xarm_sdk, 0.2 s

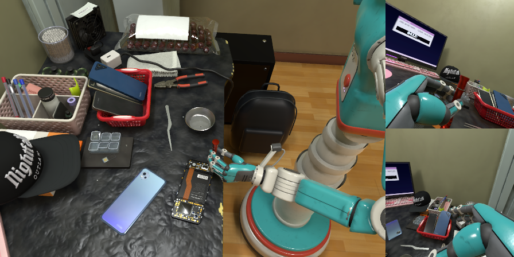R 422 -95 344, -5 79 -61, 99 10 5, 63, tips 10 -8 81, 14 69 82, 3 70 83, -8 70 80, -19 69 68. L 333 237 93, 81 -58 -9, -58 -77 -28, 6, tips 13 -26 81, 13 -43 84, 2 -41 84, -8 -38 80, -14 -26 40. Camera 300 585 632, 15 -59 -80, -96 -27 2
right.set_servo_cartesian([422.0, -94.5, 344.2, 175.0, -52.2, 99.8])
right.set_gripper_position(850)
right.move_thumb(9.8, -7.6, 81.3)
right.move_index(13.9, 69.4, 82.1)
right.move_middle(2.6, 69.8, 82.7)
right.move_ring(-8.3, 70.1, 80.3)
right.move_little(-18.6, 68.6, 67.6)
left.set_servo_cartesian([332.6, 237.3, 93.1, -108.8, -73.0, -107.4])
left.set_gripper_position(78)
left.move_thumb(13.4, -26.0, 81.0)
left.move_index(13.4, -42.7, 84.2)
left.move_middle(2.5, -40.7, 83.5)
left.move_ring(-8.4, -38.1, 80.3)
left.move_little(-14.3, -25.8, 39.8)

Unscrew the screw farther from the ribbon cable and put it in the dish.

right.set_servo_cartesian([422.3, -94.6, 344.0, 174.9, -52.2, 99.8])
left.set_servo_cartesian([332.7, 236.3, 92.5, -109.0, -73.0, -97.7])
left.set_gripper_position(0)
left.move_thumb(11.1, -39.0, 75.2)
left.move_index(13.1, -31.5, 80.8)
left.move_middle(2.8, -35.0, 81.1)
left.move_ring(-8.3, -37.6, 80.2)
left.move_little(-13.5, -25.9, 39.5)
